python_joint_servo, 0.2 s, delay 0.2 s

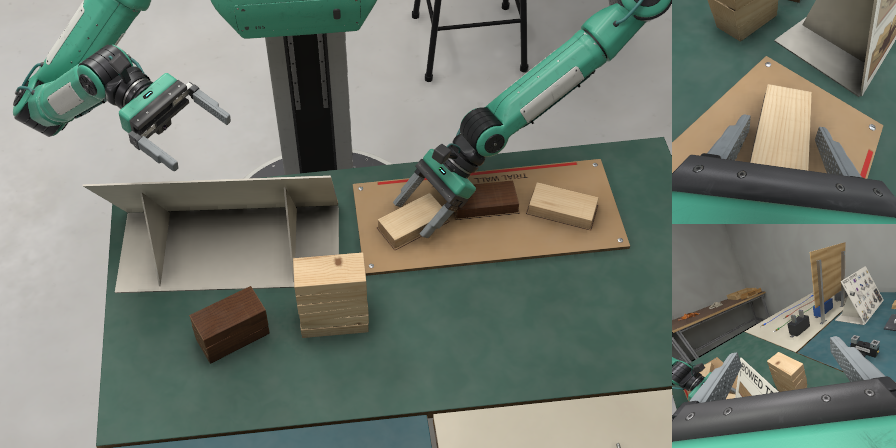R joints 17 42 -6 140 -116 52 5, 507 -163 370, 66 73 -15, 74 -67 -4, 110. L joints 57 70 -101 126 -138 17 13, 428 193 35, 36 -65 -67, -88 -48 -1, 81. Torso joints 671. Base. Camera 1594 70 1516, -62 -1 -79, 4 100 -5
right.servo_j([0.304, 0.735, -0.106, 2.437, -2.033, 0.905, 0.079])
right.gripper.move(0.110)
left.servo_j([0.998, 1.226, -1.762, 2.195, -2.403, 0.291, 0.228])
left.gripper.move(0.081)
torso.move(0.671)
base.move(0.000, 0.000, 0.000)

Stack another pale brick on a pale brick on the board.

right.servo_j([0.304, 0.735, -0.106, 2.435, -2.032, 0.903, 0.077])
left.servo_j([1.308, 1.221, -1.895, 2.224, -1.976, 0.367, -0.057])
left.gripper.move(0.090)
